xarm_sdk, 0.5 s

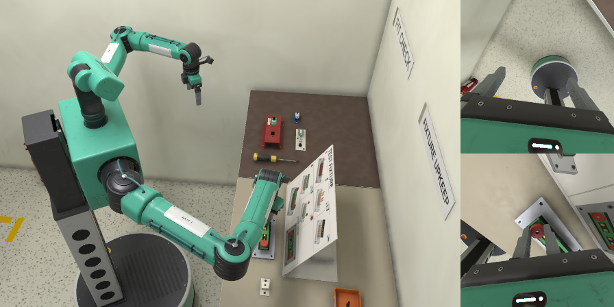R 543 -319 66, -1 0 -100, 50 -87 0, 23. L 484 291 229, 0 0 -100, 0 -100 0, 110. Base. Camera 41 -1209 1437, 26 65 -71, 92 -39 -2
right.set_servo_cartesian([542.9, -319.2, 65.9, -179.8, 0.6, 30.1])
right.set_gripper_position(179)
left.set_servo_cartesian([483.6, 291.4, 228.6, 180.0, 0.1, 0.0])
left.set_gripper_position(850)
base.move(0.0, 0.0, 0.0)

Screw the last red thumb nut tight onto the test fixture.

right.set_servo_cartesian([543.8, -319.1, 62.1, -180.2, 0.5, -7.5])
right.set_gripper_position(102)
left.set_servo_cartesian([484.4, 291.1, 228.2, 180.0, 0.1, 0.0])
